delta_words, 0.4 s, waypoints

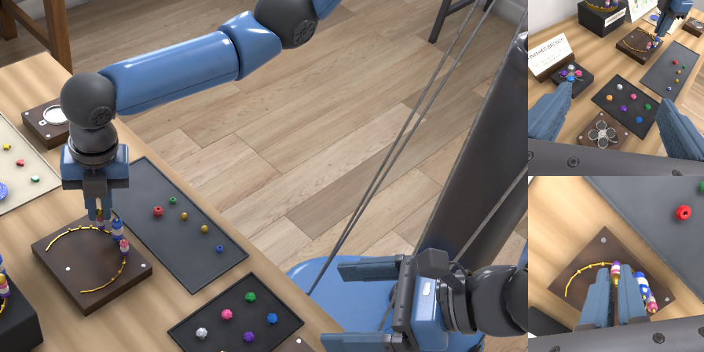R -163 787 654, 0 100 0, 99 0 15, 11. L 175 638 410, -82 53 23, 27 0 96, 94. Base. Camera 861, 9 72 69, 99 -12 0

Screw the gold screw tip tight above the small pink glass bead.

R near 2 cw 51 close 4 L right 0 B500500500
